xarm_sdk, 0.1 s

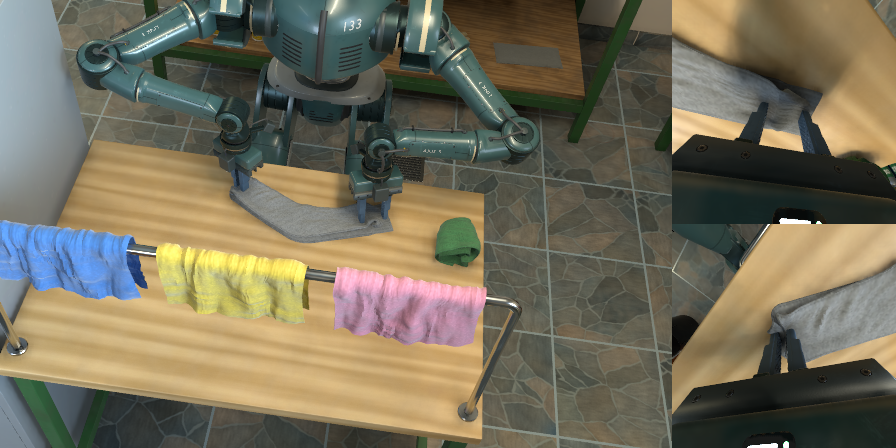R 316 -147 817, 5 7 -100, 54 84 8, 10. L 355 164 817, 16 6 -99, -37 93 -1, 44. Base. Camera 1476 117 2210, -61 -2 -79, -12 99 7
right.set_servo_cartesian([316.2, -147.4, 817.4, 175.2, 0.4, 147.4])
right.set_gripper_position(74)
left.set_servo_cartesian([354.5, 163.9, 817.5, -179.6, 9.5, -157.9])
left.set_gripper_position(337)
base.move(0.0, 0.0, 0.0)

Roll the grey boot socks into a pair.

right.set_servo_cartesian([317.3, -146.4, 815.4, 175.5, 0.3, 147.3])
right.set_gripper_position(73)
left.set_servo_cartesian([354.7, 164.0, 816.6, -179.7, 9.5, -157.9])
base.move(0.0, 0.1, 0.0)
